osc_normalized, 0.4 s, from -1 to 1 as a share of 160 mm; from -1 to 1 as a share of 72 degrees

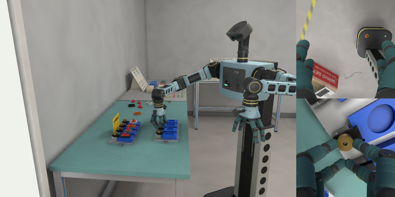R 550 -181 59, 0 0 -100, -54 84 -1, 20, tips 19 -18 130, 19 17 130, -19 5 126, -19 -7 127. L 373 400 199, 0 0 -100, 0 -100 0, 112, tips 19 66 131, 19 -66 131, -19 -66 131, -19 66 131. Base. Camera 1130 1126 621, -35 -90 -25, -93 37 -3

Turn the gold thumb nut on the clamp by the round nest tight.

[-0.008, -0.091, 0.002, 0.002, 0.000, -0.632, 0.91, -0.002, -0.027, 0.015, 0.000, 0.049, 0.026, 0.000, 0.038, 0.023, 0.000, -0.036, 0.023, 0.000, 0.000, 0.000, 0.000, 0.000, 0.000, -1.00, 0.000, 0.000, 0.000, 0.000, 0.000, 0.000, 0.000, 0.000, 0.000, 0.000, 0.000, 0.000, 0.000, 0.000, 0.000]
